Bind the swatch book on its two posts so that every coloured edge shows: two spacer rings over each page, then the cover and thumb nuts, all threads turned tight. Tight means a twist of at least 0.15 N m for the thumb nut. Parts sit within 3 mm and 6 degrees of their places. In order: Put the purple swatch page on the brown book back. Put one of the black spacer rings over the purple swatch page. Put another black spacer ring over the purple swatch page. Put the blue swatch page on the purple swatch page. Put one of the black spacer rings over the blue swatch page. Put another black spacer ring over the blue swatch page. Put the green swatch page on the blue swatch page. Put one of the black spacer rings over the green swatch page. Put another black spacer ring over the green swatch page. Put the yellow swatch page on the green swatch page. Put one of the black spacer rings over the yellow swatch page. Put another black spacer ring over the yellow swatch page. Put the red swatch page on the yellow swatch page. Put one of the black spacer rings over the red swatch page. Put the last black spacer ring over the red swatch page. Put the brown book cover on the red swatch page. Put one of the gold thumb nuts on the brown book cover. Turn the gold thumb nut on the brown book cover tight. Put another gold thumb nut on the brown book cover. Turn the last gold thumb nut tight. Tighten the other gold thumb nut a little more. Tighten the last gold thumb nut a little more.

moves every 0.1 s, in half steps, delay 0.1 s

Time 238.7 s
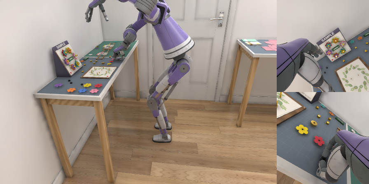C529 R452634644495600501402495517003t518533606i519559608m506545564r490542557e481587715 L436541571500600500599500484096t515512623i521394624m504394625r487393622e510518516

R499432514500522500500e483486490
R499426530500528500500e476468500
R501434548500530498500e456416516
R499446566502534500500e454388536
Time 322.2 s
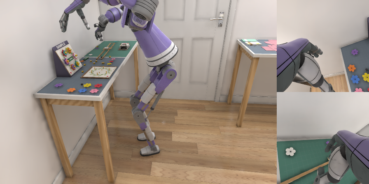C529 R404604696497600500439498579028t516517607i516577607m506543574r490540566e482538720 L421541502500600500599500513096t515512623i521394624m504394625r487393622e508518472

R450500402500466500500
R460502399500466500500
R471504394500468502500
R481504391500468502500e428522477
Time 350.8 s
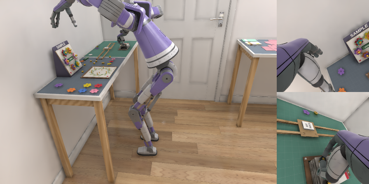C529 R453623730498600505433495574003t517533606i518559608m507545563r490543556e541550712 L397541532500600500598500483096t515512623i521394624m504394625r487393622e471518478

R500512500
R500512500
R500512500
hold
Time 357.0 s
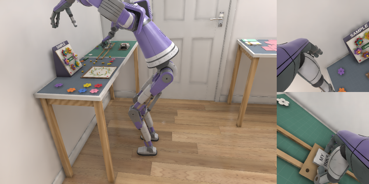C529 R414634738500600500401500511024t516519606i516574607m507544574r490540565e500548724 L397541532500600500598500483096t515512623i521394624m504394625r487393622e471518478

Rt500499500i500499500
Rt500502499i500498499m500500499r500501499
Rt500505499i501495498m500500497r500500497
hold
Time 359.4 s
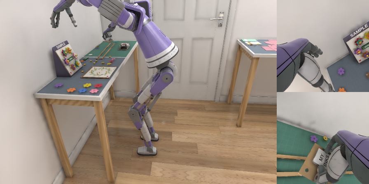C529 R420614739500600500418500557022t517521606i517572607m507545562r490544556e513545723 L397541532500600500598500483096t515512623i521394624m504394625r487393622e471518478

R546498503498538500500e529506491
R548502503498540500500e527504493
R548500503500540498500e521500492
R548502503500538498500e517500494
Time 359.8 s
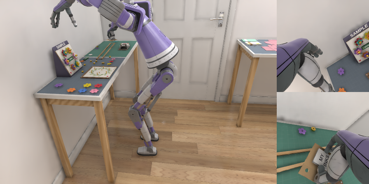C529 R430612740499600500438500578022t517521606i517572607m507545562r490544556e519546721 L397541532500600500598500483096t515512623i521394624m504394625r487393622e471518478

R548502503500540500500e519500496
R548504503500540500500e516502498
R548502503500540498500e514502497
R548500503500538498500e514502497
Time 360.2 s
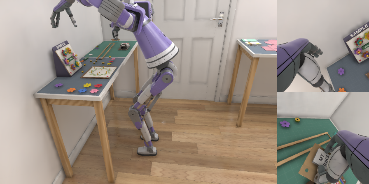C529 R440613740499600500462500593022t517521606i517572607m507545562r490544556e523546720 L397541532500600500598500483096t515512623i521394624m504394625r487393622e471518478

R548502503500538500500e512500497
R548504503500538500500e512500497
R546504503498538498500e510502497
R546506503498538498500e508502499
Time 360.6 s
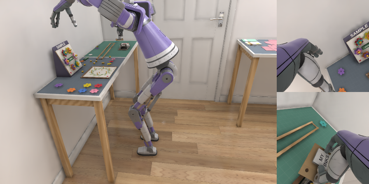C529 R450613741499600500490500600022t517521606i517572607m507545562r490544556e526546719 L397541532500600500598500483096t515512623i521394624m504394625r487393622e471518478

R544512503500534500500e510502497
R538522502500522500500e512502497
R528522503500512498500
R514512501
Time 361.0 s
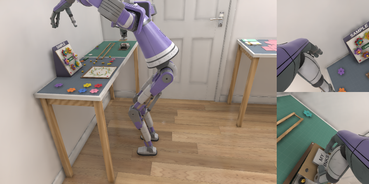C529 R458615741499600500512500599022t517521606i517572607m507545562r490544556e529546718 L397541532500600500598500483096t515512623i521394624m504394625r487393622e471518478

hold
hold
hold
R498502498
R499504494
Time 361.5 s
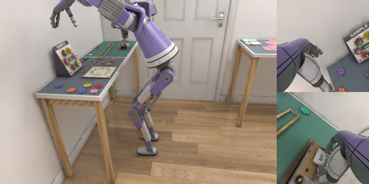C529 R461617742500600500515500599022t517521606i517572607m507545562r490544556e529546718 L397541532500600500598500483096t515512623i521394624m504394625r487393622e471518478

R497504490
R497504490500500502500
R497506490
R497506490
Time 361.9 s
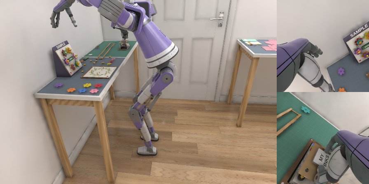C529 R460618740499600500515500599022t517521606i517572607m507545562r490544556e529546718 L397541532500600500598500483096t515512623i521394624m504394625r487393622e471518478

R497504490
R499504492
R501506494
R500506498
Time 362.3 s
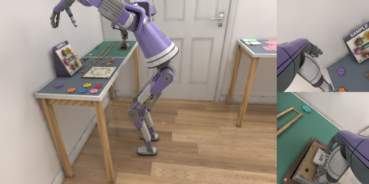C529 R460619738499600500515500599022t517521606i517572607m507545562r490544556e528546719 L397541532500600500598500483096t515512623i521394624m504394625r487393622e471518478

R502504500
R502504502
R502504502
R502504502
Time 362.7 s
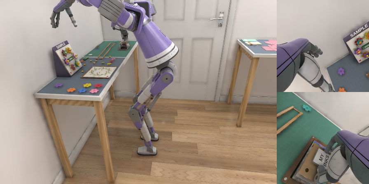C529 R460620738499600500515500599022t517521606i517572607m507545562r490544556e528546719 L397541532500600500598500483096t515512623i521394624m504394625r487393622e471518478

R502506500
R502508500
R500510500
R500510500
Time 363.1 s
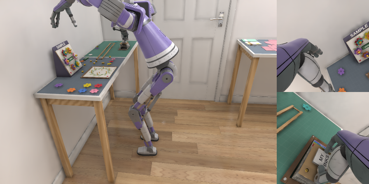C529 R461621738499600500515500599022t517521606i517572607m507545562r490544556e527546719 L397541532500600500598500483096t515512623i521394624m504394625r487393622e471518478

R498510500
R498512500
R500512500
R500508500
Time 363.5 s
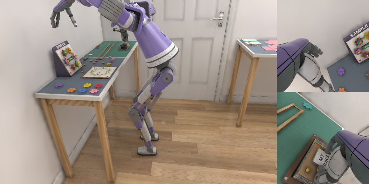C529 R460624738499600500515500599022t517521606i517572607m507545562r490544556e526546719 L397541532500600500598500483096t515512623i521394624m504394625r487393622e471518478

R500500500
hold
hold
hold
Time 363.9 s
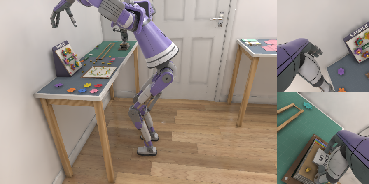C529 R460624738499600500515500599022t517521606i517572607m507545562r490544556e526546719 L397541532500600500598500483096t515512623i521394624m504394625r487393622e471518478

hold
hold
R500500500
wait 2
Rt500505498i501495499
Rt500501500i500499500
Rt500499500i500501500
Rt500498500i500501500
Rt500497500i500502500
Rt499497500i499502500
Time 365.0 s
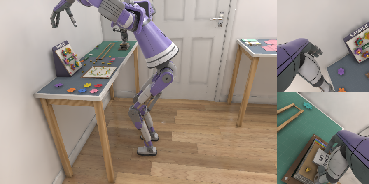C529 R460624738499600500515500599023t517520607i517573607m507545562r490544556e526546719 L397541532500600500598500483096t515512623i521394624m504394625r487393622e471518478

Rt499497500i499503500
Ri500503500
hold
Ri499502500
R500494500
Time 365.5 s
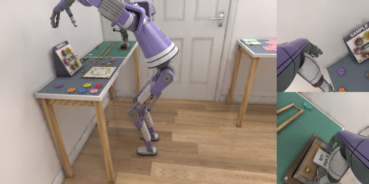C529 R460624738499600500515500599029t516517607i516576607m507545562r490544556e526546719 L397541532500600500598500483096t515512623i521394624m504394625r487393622e471518478

R500474500
R500454500m500499503r500499503
R500446498i500499500m500499506r500499505
R500450500r500499505
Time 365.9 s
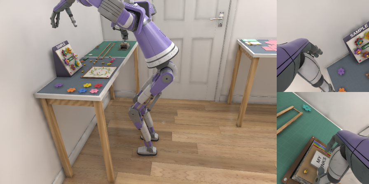C529 R460619738499600500515500599029t516517607i516578607m507544563r490543556e528546719 L397541532500600500598500483096t515512623i521394624m504394625r487393622e471518478

R500470500m500500506r500499505
Rm500500506r500499505
Rr500498504
Rm500500503r500499503
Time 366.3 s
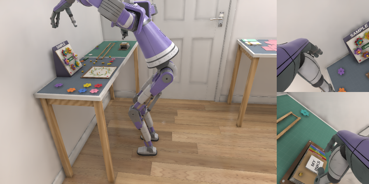C529 R461612738499600500515500599028t516517607i516577607m507543571r490542563e530545718 L397541532500600500598500483096t515512623i521394624m504394625r487393622e471518478

Ri500500501
Rt501498505i499504507
Rt502491513i498513515
Rt499481516i499523515
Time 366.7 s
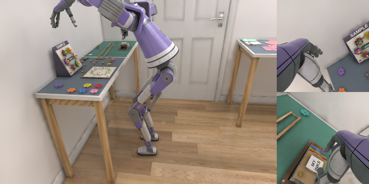C529 R461612738499600500515500599031t517515610i515580612m507543574r490541566e530545718 L397541532500600500598500483096t515512623i521394624m504394625r487393622e471518478

Rt499476511i501520509
Rt501481504
Rt500491500i501505499
Rt499496499
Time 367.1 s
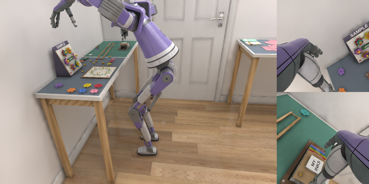C529 R461612738499600500515500599068t517490624i515603625m507543574r490541566e530545718 L397541532500600500598500483096t515512623i521394624m504394625r487393622e471518478

hold
hold
Rt499500500
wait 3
R481502488500484502500t500505502i500489502
R464502476500470502500t500511502i500483502
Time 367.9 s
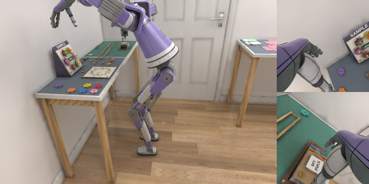C529 R460612738499600500515500599072t515488623i516605624m507543574r490541566e530545718 L397541532500600500598500483096t515512623i521394624m504394625r487393622e471518478

R453502467500462500500t500511501i500484501
R454502463500462500500t500512500i500488500
R456502461500462500500t500510500i500489500
R456502459500460500500t500511500i500488500
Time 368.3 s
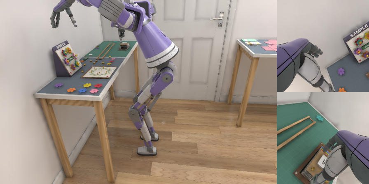C529 R452613732499600500491500600049t515500625i516587625m507543574r490541566e527545719 L397541532500600500598500483096t515512623i521394624m504394625r487393622e471518478

R458502459500462500500t500511500i500489500
R458502458500462502500t500510500i500495500
R460502456500462502500t500510500i500497500
R463502454500460500500t500499500i500497500
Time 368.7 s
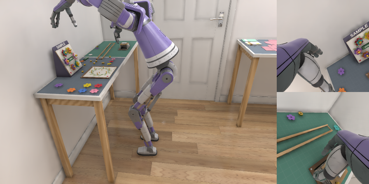C529 R443613723499600500464500593030t515514625i516574626m507543574r490541566e523545721 L397541532500600500598500483096t515512623i521394624m504394625r487393622e471518478

R464502454500460500500t500503499i500492499m500500499r500500499
R466502454500462500500t500503500i499500500m499500500r500499500
R467502450500462500500t500504500i500499500
R469500449500462500500t500503500i500504500m500500501r500500501
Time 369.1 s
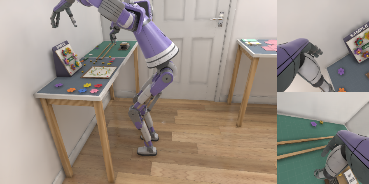C529 R435614714499600500439500579023t515518624i515569625m506543573r490541565e519545722 L397541532500600500598500483096t515512623i521394624m504394625r487393622e471518478

R471500449498462502500i500502500
R471500449498462502500
R473500447500460500500
R475500447500460500500
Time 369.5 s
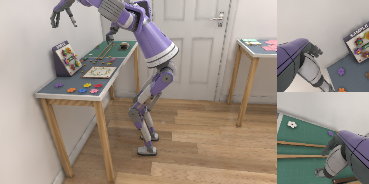C529 R429614703499600499419500559022t515521624i515572625m506543574r490540566e514545723 L397541532500600500598500483096t515512623i521394624m504394625r487393622e471518478

R477502447500462500500
R477500445500462500500
R478500443500462500500
R479500446498462502500
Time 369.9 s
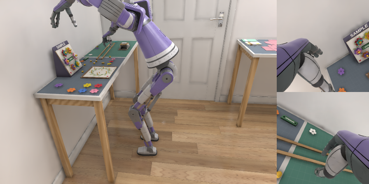C529 R424614691500600500406500534022t515521624i515572625m506543574r490540566e509546723 L397541532500600500598500483096t515512623i521394624m504394625r487393622e471518478

R479500446498462502500
R482500444500462500500
R482500444500462500500e458498502
R484500444500460500500
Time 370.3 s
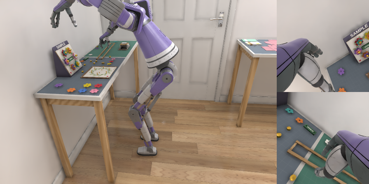C529 R420614679500600500400500507022t515521624i515572625m506543574r490540566e502547724 L397541532500600500598500483096t515512623i521394624m504394625r487393622e471518478

R484498444500460500500
R486502442500462500500
R486502442500462500500
R490502443500462500500
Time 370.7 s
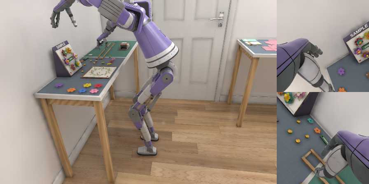C529 R416614667500600500402500478022t515521624i515572625m506543574r490540566e493546723 L397541532500600500598500483096t515512623i521394624m504394625r487393622e471518478

R492500443498462500500
R494500441498462500500
R496502441500462500500
R500502442500462500500e449490487
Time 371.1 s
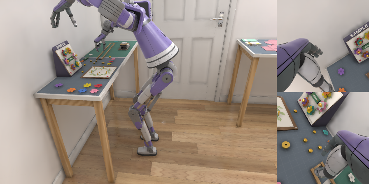C529 R415614655500600500412500452022t515521624i515572625m506543574r490540566e483547722 L397541532500600500598500483096t515512623i521394624m504394625r487393622e471518478

R506502442500462500500e453488487
R512504443500460500500
R516510445498462500500
R516514445498462500500
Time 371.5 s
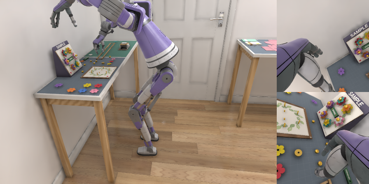C529 R416615643500600500429500429022t515521624i515572625m506543574r490540566e473545719 L397541532500600500598500483096t515512623i521394624m504394625r487393622e471518478

R515524451500462500500
R512534457500462500500
R509542469500472500500
R506546483500484500500
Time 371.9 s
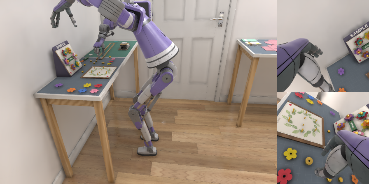C529 R419620633500600500452500412022t515521624i515572625m506543574r490540566e464547715 L397541532500600500598500483096t515512623i521394624m504394625r487393622e471518478

R503532492
hold
hold
hold
